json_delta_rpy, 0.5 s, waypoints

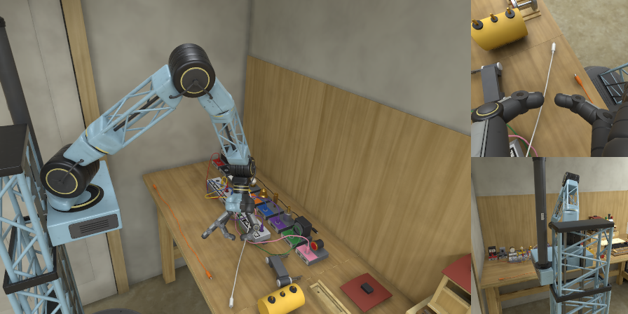R 562 -207 136, -27 -46 -84, -88 47 3, 16, tips 0 -21 158, 30 124 157, 0 18 160, -30 122 159. Base. Camera 112 -981 973, 42 77 -47, 89 -46 5

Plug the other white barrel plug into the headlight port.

{"arm": {"position": {"x": -55.4, "y": -107.5, "z": -41.1}, "rotation": {"roll": -11.7, "pitch": 14.7, "yaw": -1.6}, "thumb": {"thumb_x": 0.0, "thumb_y": -0.6, "thumb_z": -0.1}, "index": {"index_x": 0.0, "index_y": -0.1, "index_z": 0.1}, "middle": {"middle_x": 0.0, "middle_y": -0.1, "middle_z": 0.1}, "ring": {"ring_x": 0.0, "ring_y": 2.8, "ring_z": -2.6}}}
